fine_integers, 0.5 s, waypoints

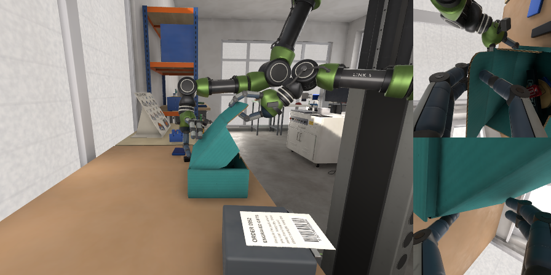R 554 -220 100, 12 82 -56, -9 57 82, 75, tips 0 -47 145, 12 46 147, -12 46 147. L 423 -180 222, 85 -51 -14, -13 5 -99, 0, tips 0 3 142, 12 -13 146, -12 -10 146. Base. Camera 769 383 271, -39 -89 -22, -92 40 1
55425,-21978,9992,-330,26525,13918,7539,0,-4673,14534,1151,4573,14680,-1151,4579,14667,42317,-18033,22161,-9944,17187,-15179,0,0,342,14240,1152,-1256,14586,-1151,-1023,14619,0,0,0

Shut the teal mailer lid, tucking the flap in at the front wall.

55453,-21920,10070,-324,26529,13911,7611,0,-4724,14515,1152,4605,14680,-1152,4612,14667,41859,-17831,19661,-7341,13847,-17132,0,0,-1261,13438,1151,581,13755,-1152,851,13694,53,14,4
